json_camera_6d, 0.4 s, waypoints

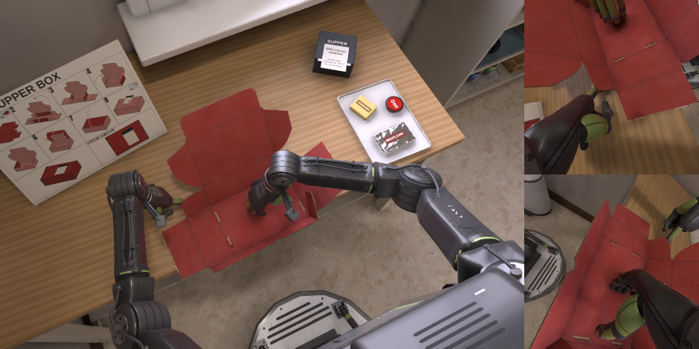R 34 87 1124, 38 27 88, -90 34 28, 71, tips 15 3 125, 21 87 126, 4 90 125, -12 92 122, -28 92 108. L -288 124 1098, -36 65 67, -62 38 -69, 0, tips 31 -83 87, 26 -143 97, 5 -40 64, -10 -38 58, -17 -28 72. Base. Camera 1885, 1 -38 -92
{"right": {"position": [0.034, 0.087, 1.124], "rotation": [0.227, 0.901, -0.370, -0.895, 0.342, 0.285], "gripper": 0.071, "thumb": [0.015, 0.003, 0.125], "index": [0.021, 0.087, 0.126], "middle": [0.004, 0.090, 0.125], "ring": [-0.012, 0.092, 0.122], "little": [-0.028, 0.092, 0.108]}, "left": {"position": [-0.288, 0.124, 1.098], "rotation": [0.700, 0.663, -0.266, -0.618, 0.376, -0.690], "gripper": 0.000, "thumb": [0.031, -0.083, 0.087], "index": [0.026, -0.143, 0.097], "middle": [0.005, -0.040, 0.064], "ring": [-0.010, -0.038, 0.058], "little": [-0.017, -0.028, 0.072]}, "base": [0.000, 0.000, 0.000]}

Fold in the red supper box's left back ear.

{"right": {"position": [0.038, 0.092, 1.134], "rotation": [0.222, 0.902, -0.371, -0.883, 0.347, 0.315], "gripper": 0.087, "thumb": [0.015, 0.003, 0.124], "index": [0.020, 0.111, 0.121], "middle": [0.004, 0.099, 0.126], "ring": [-0.012, 0.092, 0.122], "little": [-0.028, 0.093, 0.108]}, "left": {"position": [-0.261, 0.150, 1.065], "rotation": [0.740, 0.625, -0.250, -0.576, 0.397, -0.714], "gripper": 0.000, "thumb": [0.031, -0.083, 0.087], "index": [0.028, -0.141, 0.099], "middle": [0.005, -0.040, 0.064], "ring": [-0.009, -0.038, 0.059], "little": [-0.017, -0.029, 0.066]}, "base": [0.000, 0.000, 0.001]}
